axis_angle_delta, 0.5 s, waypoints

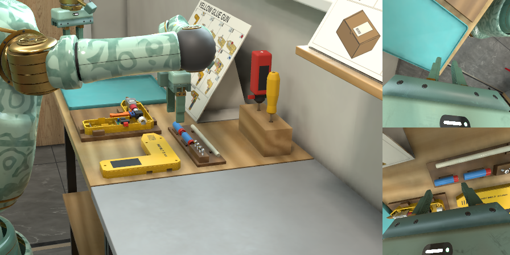R 531 -136 62, 0 1 -100, -31 -95 -1, 71. L 443 259 158, 0 1 -100, -100 1 0, 25. Base. Camera -347 -1388 616, 56 75 -36, 81 -59 2

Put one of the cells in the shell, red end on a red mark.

right position: -0.1 -0.2 -2.6; rotation: -0.95 0.30 0.06 0.4
left position: 0.0 0.0 0.0
base: 0.0 0.0 0.0
